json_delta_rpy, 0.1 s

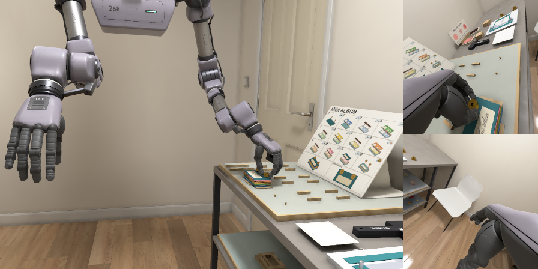R 606 -172 991, 0 0 -100, 100 0 0, 96, tips 15 -12 123, 26 105 124, 5 106 125, -16 106 122, -40 102 103. L 270 442 864, -1 0 -100, -68 -73 1, 17, tips 15 -30 124, 22 -63 125, 5 -61 125, -12 -42 57, -27 -39 52. Base. Camera 1258 -31 1154, -96 23 -15, 23 97 3

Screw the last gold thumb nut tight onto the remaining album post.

{"left": {"position": {"x": 0.1, "y": 0.2, "z": 0.4}, "rotation": {"roll": 0.0, "pitch": 0.1, "yaw": -10.0}, "grip": 0.02, "little": {"little_x": -0.1, "little_y": -0.6, "little_z": -1.0}}}
